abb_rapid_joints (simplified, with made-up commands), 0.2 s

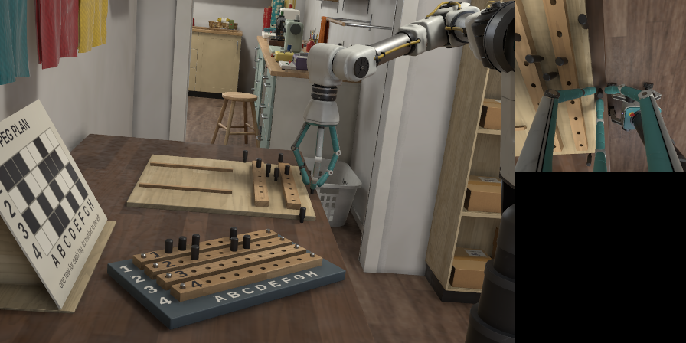R joints 66 96 -83 137 76 -74 -106, 347 -430 30, 0 0 -100, -86 50 0, 20, tips 0 -16 199, 14 8 199, -15 8 200. Torso joints 333. Base. Camera 471 1026 453, 1 -96 -27, -100 -3 9
MoveAbsJ [65.6,95.6,-83.4,136.9,76.4,-74.2,-106.4], v10, fine, tool0;
g_MoveTo 20.3;
Set_thumb [0.0,-16.4,199.0];
Set_index [14.1,8.4,199.1];
Set_middle [-14.7,8.1,199.5];
Set_torso [332.7];
Set_base [0.0,0.0,0.0];

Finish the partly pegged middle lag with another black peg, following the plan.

g_MoveTo 15.5;
Set_thumb [0.0,-12.4,200.0];
Set_index [11.1,6.4,200.1];
Set_middle [-9.7,6.1,199.5];
Set_base [0.1,0.1,0.0];
